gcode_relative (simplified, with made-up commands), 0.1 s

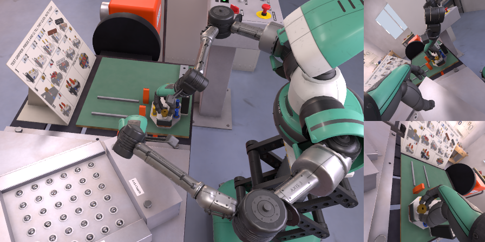R 497 -101 89, 0 1 -100, 80 -60 -1, 18, tips 11 28 125, 25 62 125, 6 60 125, -9 41 58, -22 40 52. L 560 116 178, 1 -21 -98, -4 98 -21, 67, tips 15 -6 125, 24 -88 126, 6 -88 125, -10 -40 66, -21 -39 59. Base. Camera 480 752 951, -4 -68 -73, -100 -2 7

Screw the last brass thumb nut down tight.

T1 G91 G1 X-0.2 Y-0.4 Z-0.2 A0.0 B0.0 C2.9 S20.8
T1 M100 (thumb) -0.4 -1.0 0.1
T1 M100 (index) 0.2 1.9 0.0
T1 M100 (middle) 0.0 2.0 0.0
T2 G91 G1 X0.0 Y0.0 Z0.0 A0.0 B0.0 C0.0 S67.6
